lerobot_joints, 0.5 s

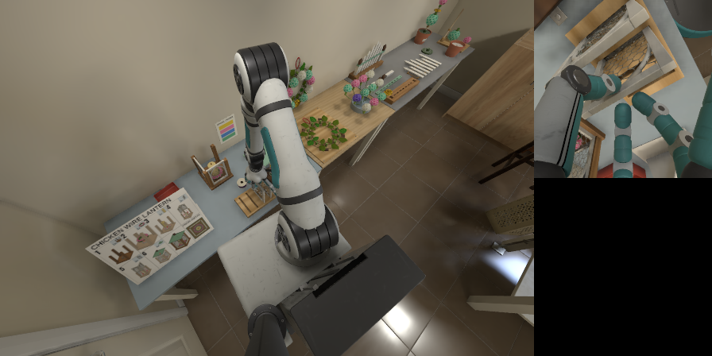R joints 10 47 124 1 9 -107, 441 -65 173, 0 0 -100, -11 99 0, 19, tips 0 -17 145, 112 -37 130, 10 14 146, -11 15 146, -113 -37 129. Torso joints 897. Base. Camera 0 151 1067, 43 -27 -86, -53 -85 0
{"j1.pos": 9.9, "j2.pos": 46.6, "j3.pos": 124.4, "j4.pos": 1.1, "j5.pos": 9.0, "j6.pos": -107.4, "grip.pos": 12, "thumb_x.pos": 0.0, "thumb_y.pos": -16.7, "thumb_z.pos": 145.5, "index_x.pos": 112.3, "index_y.pos": -36.5, "index_z.pos": 129.6, "middle_x.pos": 10.4, "middle_y.pos": 13.8, "middle_z.pos": 145.7, "ring_x.pos": -10.9, "ring_y.pos": 14.8, "ring_z.pos": 145.7, "little_x.pos": -113.0, "little_y.pos": -36.7, "little_z.pos": 129.0, "t1.pos": 896.9, "forward.pos": 0.0, "left.pos": 0.0, "turn_left.pos": 0.0}

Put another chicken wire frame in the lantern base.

{"j1.pos": 9.8, "j2.pos": 47.8, "j3.pos": 124.0, "j4.pos": 1.2, "j5.pos": 8.2, "j6.pos": -107.5, "grip.pos": 4, "thumb_x.pos": 0.0, "thumb_y.pos": -10.4, "thumb_z.pos": 146.3, "index_x.pos": 112.4, "index_y.pos": -36.5, "index_z.pos": 128.5, "middle_x.pos": 5.7, "middle_y.pos": 7.7, "middle_z.pos": 146.6, "ring_x.pos": -6.8, "ring_y.pos": 10.2, "ring_z.pos": 146.3, "little_x.pos": -112.2, "little_y.pos": -36.7, "little_z.pos": 129.8, "t1.pos": 896.9, "forward.pos": 0.1, "left.pos": 0.0, "turn_left.pos": 0.0}
